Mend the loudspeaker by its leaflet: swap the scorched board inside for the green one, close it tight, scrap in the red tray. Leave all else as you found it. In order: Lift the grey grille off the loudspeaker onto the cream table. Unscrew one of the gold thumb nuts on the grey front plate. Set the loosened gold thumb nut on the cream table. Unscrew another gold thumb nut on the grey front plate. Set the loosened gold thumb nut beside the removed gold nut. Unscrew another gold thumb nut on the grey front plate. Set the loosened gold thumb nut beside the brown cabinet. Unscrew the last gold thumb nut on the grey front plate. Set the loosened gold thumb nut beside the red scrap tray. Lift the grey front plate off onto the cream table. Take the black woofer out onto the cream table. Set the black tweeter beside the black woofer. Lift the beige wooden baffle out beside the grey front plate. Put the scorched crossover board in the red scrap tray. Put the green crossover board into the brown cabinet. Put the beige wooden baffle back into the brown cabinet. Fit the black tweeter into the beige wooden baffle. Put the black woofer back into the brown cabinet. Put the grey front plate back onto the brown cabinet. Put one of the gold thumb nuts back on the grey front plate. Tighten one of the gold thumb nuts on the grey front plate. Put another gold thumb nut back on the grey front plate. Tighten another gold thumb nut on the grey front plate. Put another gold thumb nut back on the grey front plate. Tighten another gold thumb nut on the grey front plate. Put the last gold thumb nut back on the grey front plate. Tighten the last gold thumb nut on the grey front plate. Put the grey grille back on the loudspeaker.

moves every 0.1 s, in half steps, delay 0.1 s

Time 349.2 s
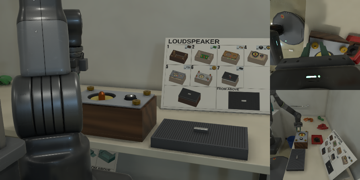C515 R451570481500600500477500597034e450443419

R501500498500390500500
R501498498500390500500
R501498498500388500500
R500498500500388500500
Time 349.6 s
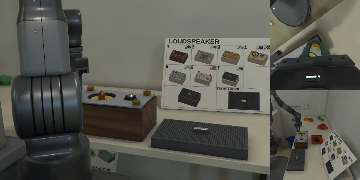C515 R451570481500600500418500558034e450443419

R500500500500398500500
R501500498500436500500
R503500499502476501500
hold
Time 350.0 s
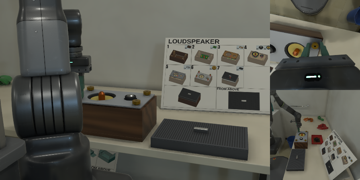C515 R451570481501600500400501502034e450442419

R501498498500500500466
hold
hold
hold
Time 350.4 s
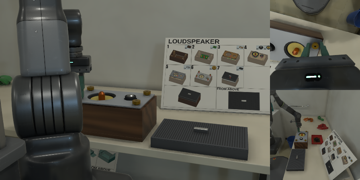C515 R451570481500600500400500501034e450442419

hold
hold
R503500499500508500500
R503500499500546500500
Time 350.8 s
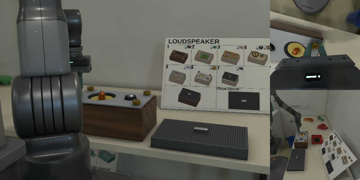C515 R451570481500600500400500507024e450442419

R503500499500586500500
R503500499500608500500
R503500499500612500500
R503500499500612500500
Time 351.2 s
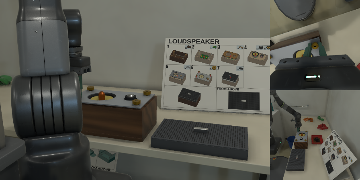C515 R450570481500600500427500568024e450443419

R503500499500612500500
R503500499500612500500
R503500499500612500500
R503500499500614500500
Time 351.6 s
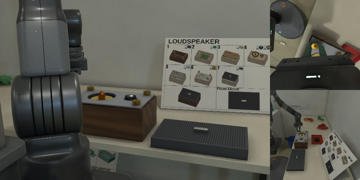C515 R450570481500600500510500600024e450443419

R503500497500614500500
R503500497500612500500
R503500497500612500500
R503500497500612500500
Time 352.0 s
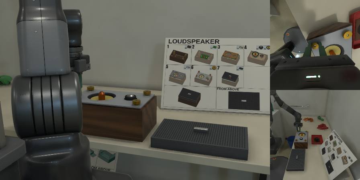C515 R450570481500600500580500560024e450443419

R503500497500612500500
R503498497500612500500
R501498496500612500500
R501498496500612500500
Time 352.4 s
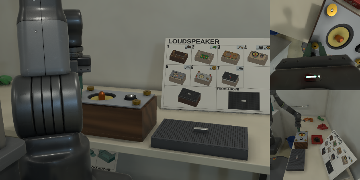C515 R451570481499600500598501483024e450443419

R501498496500612500500
R501498496498612499500
R501498496498612499500
R501498496500612500500
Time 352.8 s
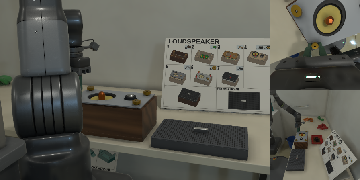C515 R451570481500600500562500422024e450443419

R501498496500612500500
R501498498498612499500
R501498498498610499500
R501498498500610500500
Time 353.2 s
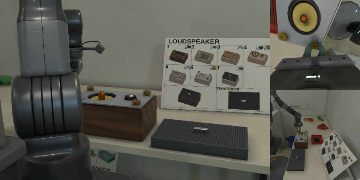C515 R451570481500600500475500403024e450443419

R501498498500612500500
R501498498500612500500
R501498498500604500515
R501498498500564500510
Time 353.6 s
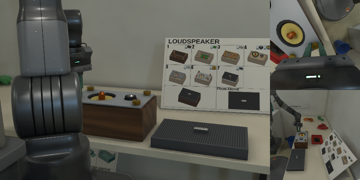C515 R451570481500600500418500443024e450442419

R501498498500524500500
hold
hold
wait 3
R500500500500454500500
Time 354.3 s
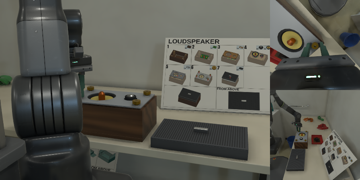C515 R451570481500600500413500451034e450442419

R500500500500408500500
R501498498500390500500
R501498498500390500500
R501500498500390500500
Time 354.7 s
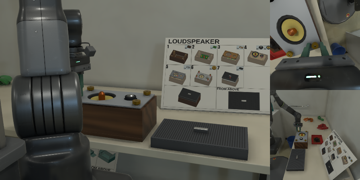C515 R451570481500600500468500405034e450442419

R501500498500388500500
R501498498500388500500
R501498498500390500500
R500500500500390500500
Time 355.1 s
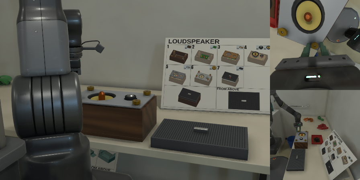C515 R451570481500600500539500408034e450442419

R500500500500390500500
R501498498500388500500
R503498499500388500500
R503500499500390500500
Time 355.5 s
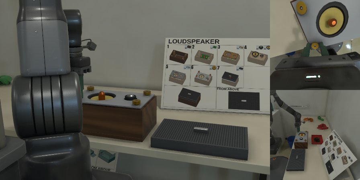C515 R451570481500600500597500476034e450442419

R501500498500390500500
R501500498500390500500
R501498498500388500500
R500498500500388500500
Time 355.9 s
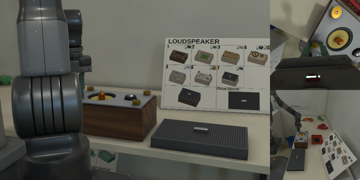C515 R451570481500600500589500545034e450442419

R500498500500390500500
R501500498500390500500
R501500498500390500500
R501500498500390500500
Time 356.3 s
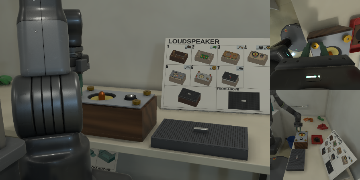C515 R451570481500600500528500596034e450443419

R501498498500388500500
R501498498500388500500
R501500498502390501500
R501500498502390501500
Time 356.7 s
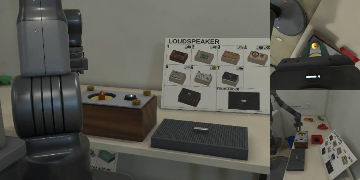C515 R451570481500600499448500586034e450443419

R503498499500390500500
R500498500500388500500
R500500500500396500500
R501500498500434500500
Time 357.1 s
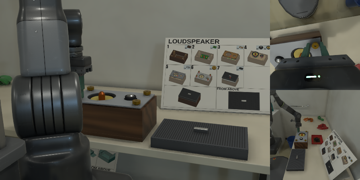C515 R451570481500600500401500512034e450443419

hold
hold
R500498500500500500466
hold
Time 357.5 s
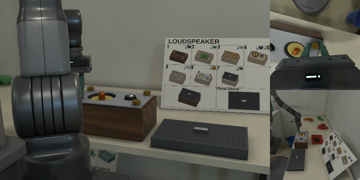C515 R451570481500600500400500501034e450443419

R501500498
hold
hold
hold
R501500498500508500500
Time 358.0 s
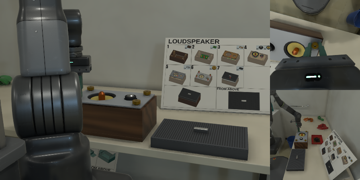C515 R451570481500600500400500501024e450443419

R501500498502546501500
R501500498502588501500
R501500498500608500500
R501500498500610500500
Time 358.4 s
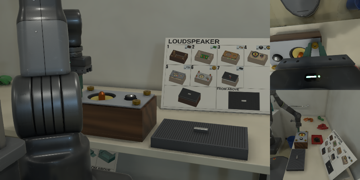C515 R451570481500600500415500552024e450442419

R501500498500610500500
R501500498500610500500
R501500498500612500500
R501500498500612500500
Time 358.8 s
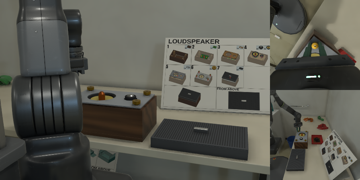C515 R451570481500600500490500600024e450443419

R501500498500610500500
R501500498500610500500
R501500498500612500500
R501500498500612500500
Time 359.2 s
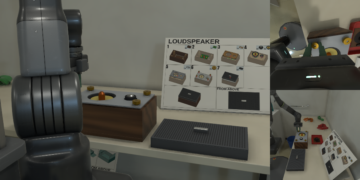C515 R451570481500600500566500575024e450443419

R501500498500610500500
R501500498500610500500
R501498498500612500500
R501498498500612500500
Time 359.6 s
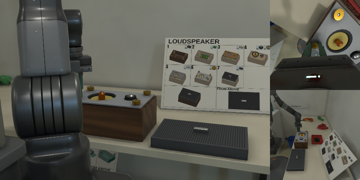C515 R451570481500600500599500512024e450443419

R501498498500610500500
R501498498500610500500
R501498498500610500500
R501498498500612500500
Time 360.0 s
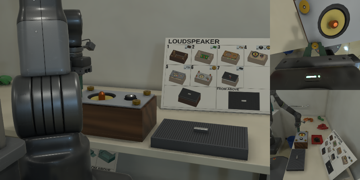C515 R451570481500600500577500436024e450443419

R501498498500612500500
R501498498500610500500
R501498498500610500500
R501498498500612500500
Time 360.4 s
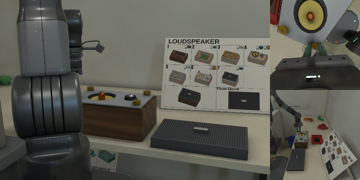C515 R451570481500600500495500400024e450442419

R501498498500612500500
R501498498500610500500
R501498498500610500500
R501498498500604500514
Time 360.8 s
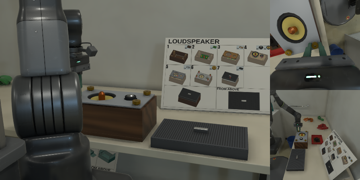C515 R451570481500600500431500428024e450442419

R501498498500566500511
R501498498500524500500
hold
hold
